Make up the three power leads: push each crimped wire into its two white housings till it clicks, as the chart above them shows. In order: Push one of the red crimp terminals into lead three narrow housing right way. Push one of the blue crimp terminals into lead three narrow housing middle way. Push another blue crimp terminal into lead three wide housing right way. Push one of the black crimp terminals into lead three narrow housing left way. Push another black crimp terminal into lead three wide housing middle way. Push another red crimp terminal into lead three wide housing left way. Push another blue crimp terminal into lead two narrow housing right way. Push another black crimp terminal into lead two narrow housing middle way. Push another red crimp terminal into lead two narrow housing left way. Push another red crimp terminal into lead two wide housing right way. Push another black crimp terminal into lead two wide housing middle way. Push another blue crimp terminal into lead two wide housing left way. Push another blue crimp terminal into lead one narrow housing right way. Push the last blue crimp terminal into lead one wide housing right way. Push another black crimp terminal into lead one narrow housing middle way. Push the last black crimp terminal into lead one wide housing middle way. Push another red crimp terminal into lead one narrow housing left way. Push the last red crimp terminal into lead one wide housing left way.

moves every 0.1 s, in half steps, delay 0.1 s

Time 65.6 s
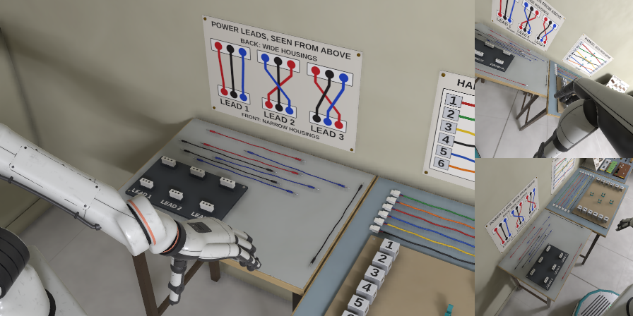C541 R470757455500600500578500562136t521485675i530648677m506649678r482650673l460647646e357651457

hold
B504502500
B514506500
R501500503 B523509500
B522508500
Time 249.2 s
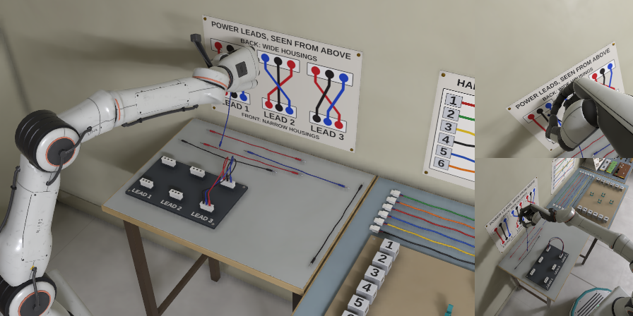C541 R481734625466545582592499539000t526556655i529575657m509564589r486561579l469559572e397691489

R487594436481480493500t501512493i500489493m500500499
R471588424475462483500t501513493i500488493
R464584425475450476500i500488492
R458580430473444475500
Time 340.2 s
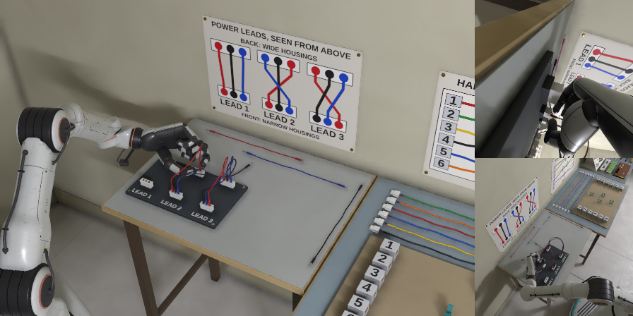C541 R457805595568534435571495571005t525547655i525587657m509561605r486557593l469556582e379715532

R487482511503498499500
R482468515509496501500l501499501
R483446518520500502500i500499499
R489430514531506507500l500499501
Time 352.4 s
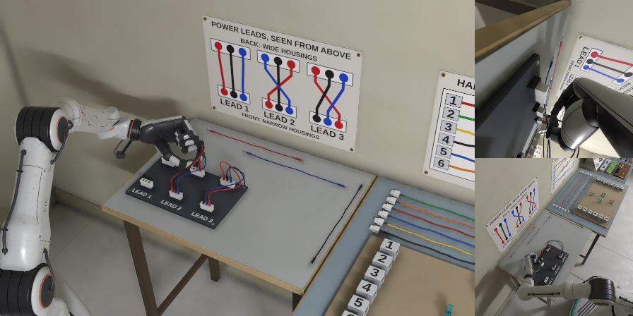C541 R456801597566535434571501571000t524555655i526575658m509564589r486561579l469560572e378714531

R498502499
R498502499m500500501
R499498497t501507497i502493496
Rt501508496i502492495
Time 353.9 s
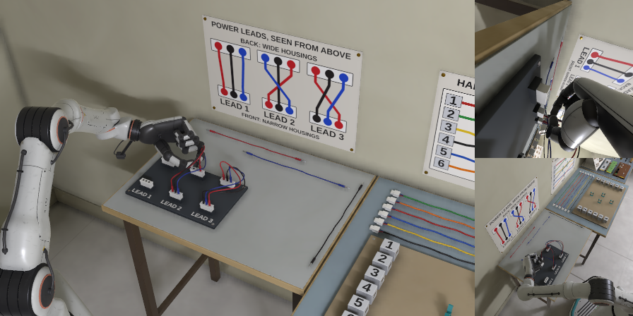C541 R456802597566535434571500571000t524556655i530575658m509564589r486561579l469560572e378715531

R498502496t503520488i501479485
Rt506523486i505477484
Rt505520488i504479486m500500499
Rt505523486i504477484
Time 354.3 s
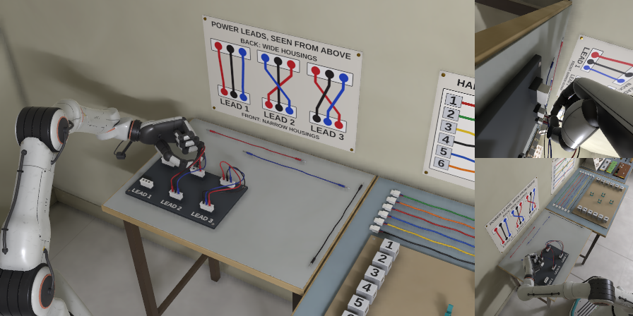C541 R456802597566535434571501571000t522556655i527575658m509564589r486561579l469560572e378715531

Rt506524485i505477483
hold
hold
R500500500501500498500t506524486
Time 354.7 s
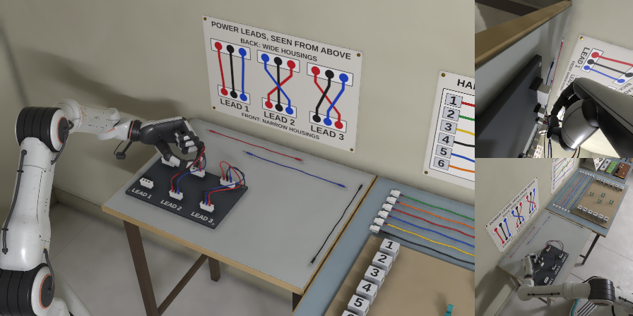C541 R456802597566535434571501571000t523556655i527575658m509564589r486561579l469560572e378715531

R500502500504500498500
R498502499504500498500
R498502496502500497500
R499504495502500497500
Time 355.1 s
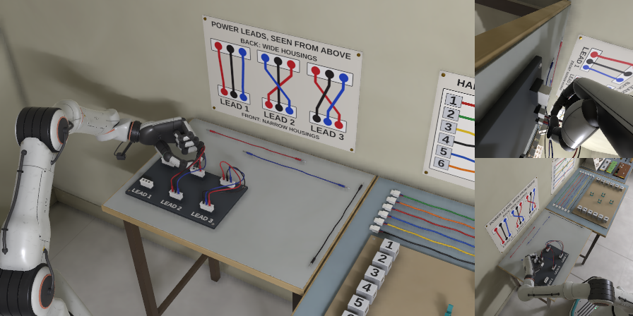C541 R456802597567535434571498571000t522556655i527575658m509564589r486561579l469560572e378715532

R499504495504500498500
R500504496
R500502496501502498500
R502504497
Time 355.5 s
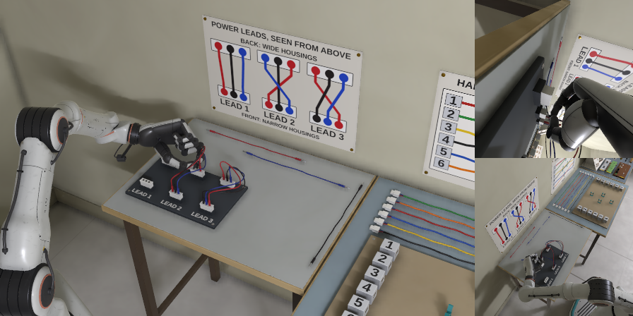C541 R456803597567535435571496571000t523556655i527575658m509564589r486561579l469560572e378715532

R504506498
R503506495
R500508493
R500508493
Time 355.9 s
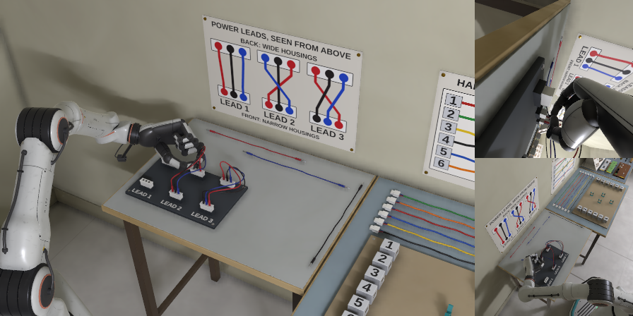C541 R456803597567535434571495570000t522556655i527575658m509564589r486561579l469560572e378716532

R500510493500500500500
hold
R501512494
R503512495
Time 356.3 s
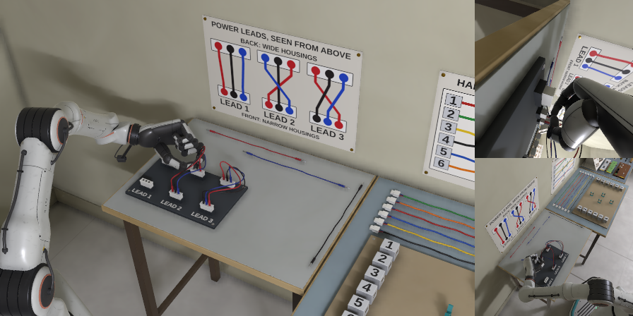C541 R455804597567535435571495570000t522556655i527575658m509564588r486561579l469560572e378716532

R505512496
R503512495
R501512494
R500514493t508524486i505477484
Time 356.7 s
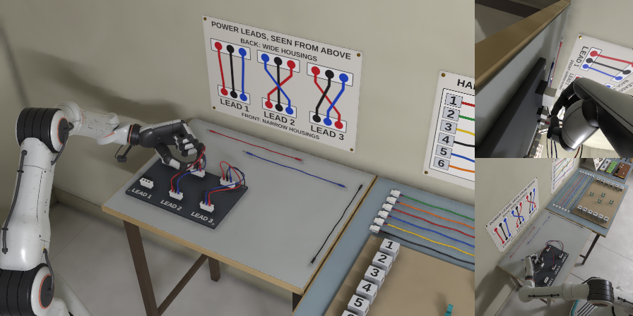C541 R456804597567535435571495570000t521556655i527575658m509564588r486561579l469560572e378716532

hold
hold
R502510492
hold
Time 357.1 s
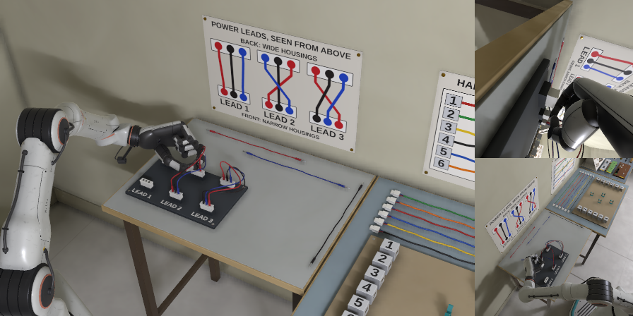C541 R455805597567535435571495570000t521556655i526575658m509564588r486561579l469560572e378716533

R501506494
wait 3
R501508494
hold
R501510494t509524485
hold
R502512492
hold
Rt506524486
hold
hold
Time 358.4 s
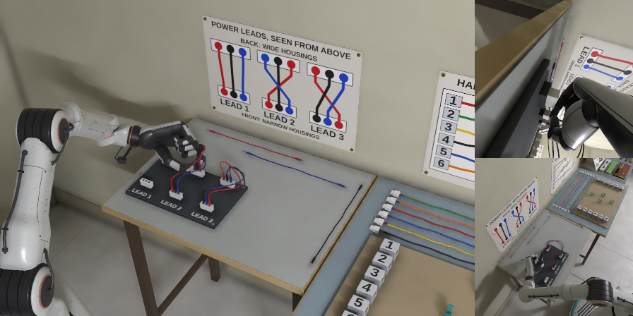C541 R455805597567535435571495570000t521556655i526575658m509564588r486561579l469560572e378717533

Rt504512494i503487493
R501510494t501500500i500499500
R501508494t500499500i499501500
R501506494t500498500i499502500
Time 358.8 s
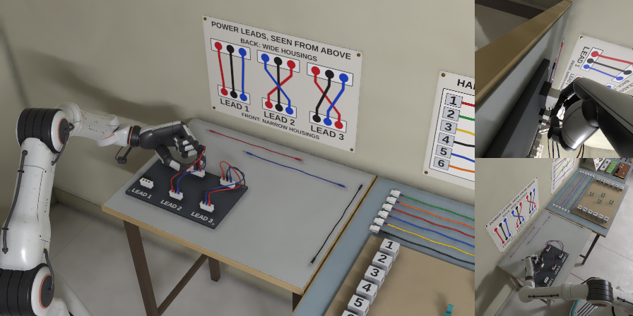C541 R455805597567535435571495570000t521556655i527575658m509564588r486561579l469560572e378717533

Rt500497500i499503500
Rt500496500i499503500
R503500495t501492500i498511500m500498506r500497504l501497503
R502498497t502494500i498512500m500498510r500498504l500498504
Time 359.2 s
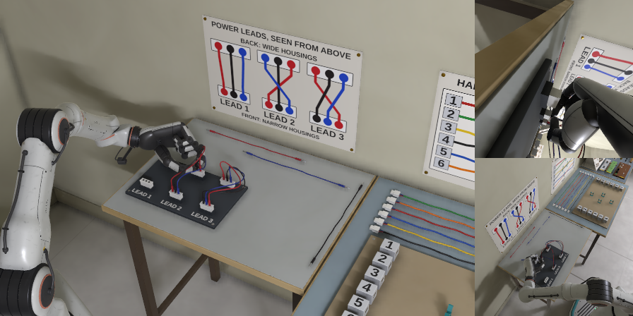C541 R455806597567535434571495570000t521552655i526578657m509564589r486561580l469560572e378717533

R500496500t503497500i499510500m500499506r500497509l501497508
R495492504i500501500m500500509r500500506l501499505
R489484510506498501500i500497500m500500508r500499504
R485476517515498507500m500500503r500500503l501500502
